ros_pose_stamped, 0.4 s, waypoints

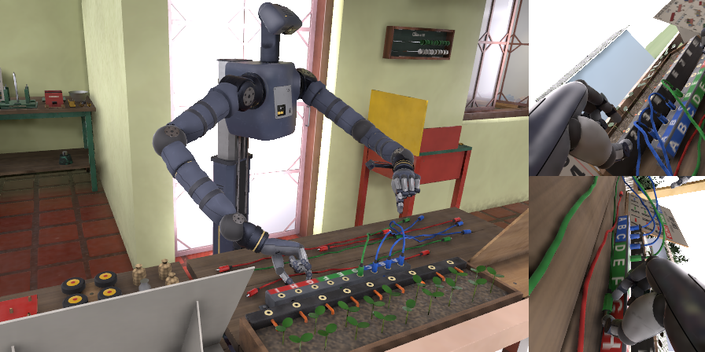R 510 -519 19, 67 -19 -72, 49 84 23, 13, tips 15 26 124, 16 65 125, 6 43 70, -10 40 62, -21 39 56. L 642 -188 156, 30 -57 -77, -18 76 -63, 15, tips 15 -26 124, 15 -68 125, 7 -44 74, -10 -40 66, -22 -39 60. Base. Camera 918 -1349 611, -51 80 -32, 83 55 4
right_pose: {position: {x: 0.5102, y: -0.5188, z: 0.0194}, orientation: {x: 0.280, y: 0.883, z: 0.011, w: 0.376}}
right_gripper: {position: 0.0129}
right_thumb: {thumb_x: 0.0150, thumb_y: 0.0264, thumb_z: 0.1239}
right_index: {index_x: 0.0157, index_y: 0.0653, index_z: 0.1245}
right_middle: {middle_x: 0.0063, middle_y: 0.0434, middle_z: 0.0701}
right_ring: {ring_x: -0.0095, ring_y: 0.0402, ring_z: 0.0618}
right_little: {little_x: -0.0207, little_y: 0.0394, little_z: 0.0555}
left_pose: {position: {x: 0.6420, y: -0.1885, z: 0.1559}, orientation: {x: -0.136, y: 0.930, z: -0.322, w: 0.117}}
left_gripper: {position: 0.0150}
left_thumb: {thumb_x: 0.0151, thumb_y: -0.0257, thumb_z: 0.1242}
left_index: {index_x: 0.0148, index_y: -0.0679, index_z: 0.1253}
left_middle: {middle_x: 0.0065, middle_y: -0.0436, middle_z: 0.0741}
left_ring: {ring_x: -0.0096, ring_y: -0.0400, ring_z: 0.0658}
left_little: {little_x: -0.0216, little_y: -0.0387, little_z: 0.0599}
base: {forward: 0.0000, left: 0.0000, turn_left: 0.000}

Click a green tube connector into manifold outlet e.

right_pose: {position: {x: 0.5000, y: -0.5118, z: 0.0191}, orientation: {x: 0.265, y: 0.888, z: 0.018, w: 0.376}}
right_gripper: {position: 0.0073}
right_thumb: {thumb_x: 0.0153, thumb_y: 0.0303, thumb_z: 0.1235}
right_index: {index_x: 0.0156, index_y: 0.0626, index_z: 0.1244}
right_middle: {middle_x: 0.0064, middle_y: 0.0444, middle_z: 0.0662}
right_ring: {ring_x: -0.0104, ring_y: 0.0411, ring_z: 0.0593}
right_little: {little_x: -0.0210, little_y: 0.0402, little_z: 0.0534}
left_pose: {position: {x: 0.6426, y: -0.1885, z: 0.1555}, orientation: {x: -0.136, y: 0.930, z: -0.322, w: 0.117}}
left_gripper: {position: 0.0155}
left_thumb: {thumb_x: 0.0151, thumb_y: -0.0257, thumb_z: 0.1239}
left_index: {index_x: 0.0146, index_y: -0.0676, index_z: 0.1253}
left_middle: {middle_x: 0.0064, middle_y: -0.0438, middle_z: 0.0742}
left_ring: {ring_x: -0.0097, ring_y: -0.0392, ring_z: 0.0657}
left_little: {little_x: -0.0215, little_y: -0.0387, little_z: 0.0600}
